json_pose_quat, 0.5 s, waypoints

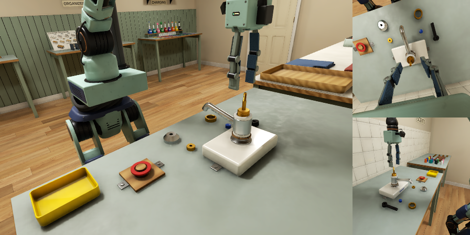R 573 161 219, -1 1 -100, 0 100 1, 62. Base. Camera 862 -307 374, -70 57 -44, 65 75 -6
{"arm": {"position": [0.573, 0.161, 0.219], "rotation": [0.003, -0.002, -1.000, -0.004], "gripper": 0.062}, "base": [0.000, 0.000, 0.000]}

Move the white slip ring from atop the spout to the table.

{"arm": {"position": [0.589, 0.153, 0.142], "rotation": [0.000, -0.002, -1.000, -0.003]}}
